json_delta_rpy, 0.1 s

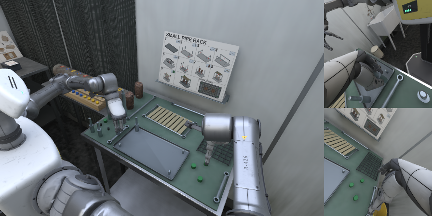R 520 -432 205, 0 0 -100, 100 0 0, 104, tips 9 -10 133, 25 112 135, 7 113 135, -11 113 131. L 437 28 103, 0 0 -100, 33 95 0, 13, tips 16 -34 134, 27 -64 136, 7 -63 135, -11 -47 60. Base. Camera 20 -543 745, 65 47 -60, 61 -79 4

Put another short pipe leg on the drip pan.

{"right": {"position": {"x": -0.4, "y": -0.2, "z": 0.1}}, "left": {"position": {"x": -8.5, "y": -11.4, "z": 1.4}, "rotation": {"roll": -0.4, "pitch": 0.2, "yaw": -1.2}, "grip": 0.01}}
